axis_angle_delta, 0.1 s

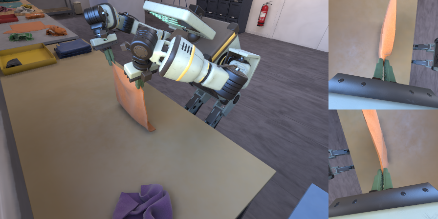R 578 -114 250, -8 26 -96, 100 1 -8, 4. L 580 150 252, -9 -42 -90, -100 4 8, 5. Base. Camera 884 720 626, -47 -63 -61, -80 60 0

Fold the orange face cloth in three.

right position: 1.9 0.0 -1.7; rotation: -0.81 0.57 0.15 0.6; gripper: 0.6
left position: 1.8 0.0 -1.7; rotation: 0.74 0.65 0.17 0.2; gripper: 0.5
base: 0.0 0.0 0.0
